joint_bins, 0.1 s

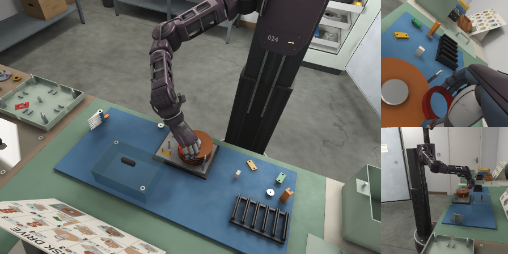R joints 55 49 -69 81 98 -54 -54, 516 -185 133, 1 -1 -100, 33 94 0, 50, tips 12 9 105, 18 72 106, 3 72 106, -10 66 102, -23 68 92. Torso joints 826. Base. Camera 987 -20 799, -63 -22 -74, -37 93 5

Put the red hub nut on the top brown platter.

128 129 129 132 134 115 110 112 128 128 128 128 128 128 128 128 128 128 128 128 128 128 128 128 128 128 128
